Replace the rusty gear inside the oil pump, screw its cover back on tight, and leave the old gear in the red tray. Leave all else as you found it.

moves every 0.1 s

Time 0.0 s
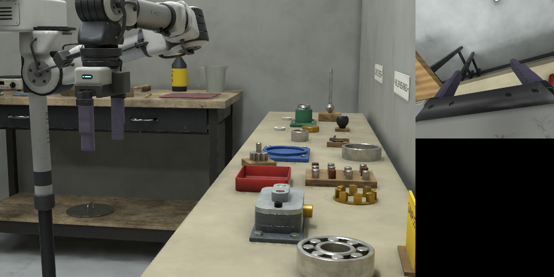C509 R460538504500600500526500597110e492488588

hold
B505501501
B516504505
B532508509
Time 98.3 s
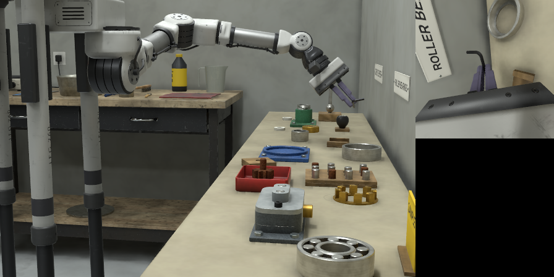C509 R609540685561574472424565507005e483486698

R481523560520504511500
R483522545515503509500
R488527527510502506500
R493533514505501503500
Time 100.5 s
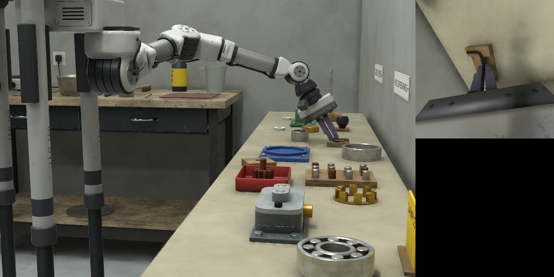C509 R603569707550586490418551526005e487495699

R500503500499500501510
R500503500499500501507
hold
R500502500
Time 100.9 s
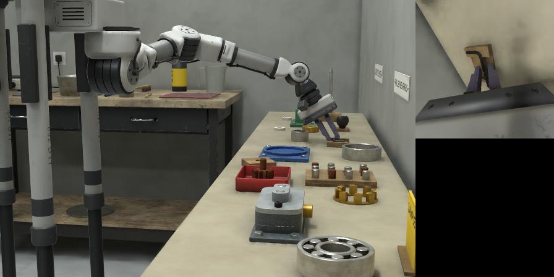C509 R602569707550586489418551525015e487496699

R498497501
R495490501
R492477502501500500538
R492465502
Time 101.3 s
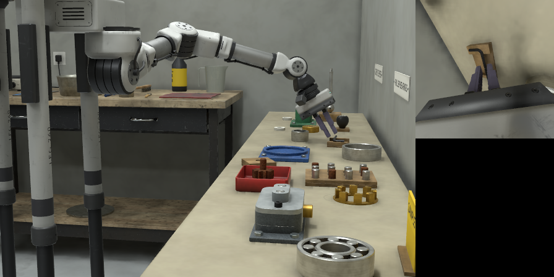C509 R600563708550586490418550526013e485493699

R492457502
R493452501
R493455502
R494463501
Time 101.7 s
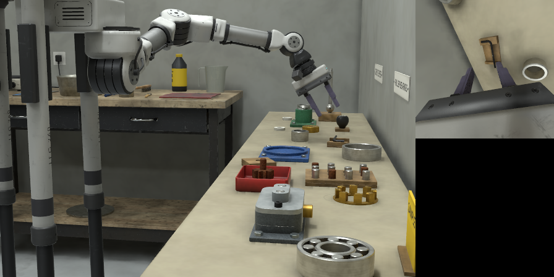C509 R597545708550586490418550526050e480484698

R496477501e496487497
R498490500
R500498500
hold
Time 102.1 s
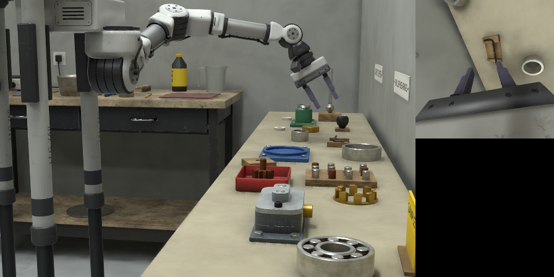C509 R597541708550586490417550526050e479480698

hold
hold
hold
hold
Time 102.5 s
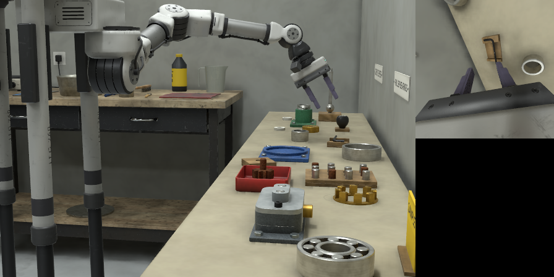C509 R597541708550586490418550526050e479480698

hold
hold
hold
hold
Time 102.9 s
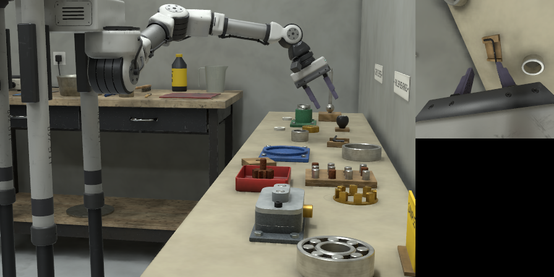C509 R597541708550586490418550526050e479480698

done
